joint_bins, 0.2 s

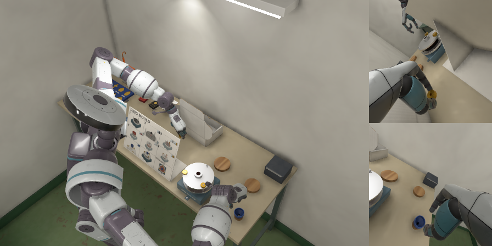R joints 94 55 -90 119 55 -53 38, 638 -116 983, 0 0 -100, 82 57 0, 22, tips 21 29 153, 22 88 155, 9 54 93. L joints 98 103 -113 129 89 -29 -45, 398 431 900, 14 10 -98, -52 85 1, 10, tips 21 -37 153, 23 -80 155, 9 -55 79. Torso joints 518. Base. Camera 388 -939 2440, 2 69 -72, 100 -7 -4

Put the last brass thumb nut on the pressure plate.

128 128 128 128 128 128 128 48 128 128 128 128 128 128 128 128 128 130 115 138 133 136 115 123 0 129 125 127 129 131 128 128 128 128 128 128 128 128
